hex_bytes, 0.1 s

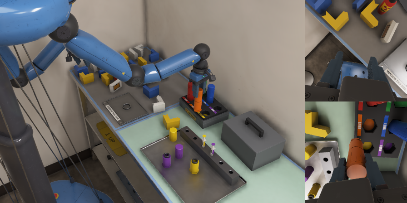R 199 916 1224, 0 100 -1, 76 0 65, 36. L -404 891 1487, 14 94 31, 91 0 -40, 50. Base. Camera 1104, -2 62 79, 100 3 0

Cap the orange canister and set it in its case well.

8528BD80C802802571B8E800800800800800800790800800800
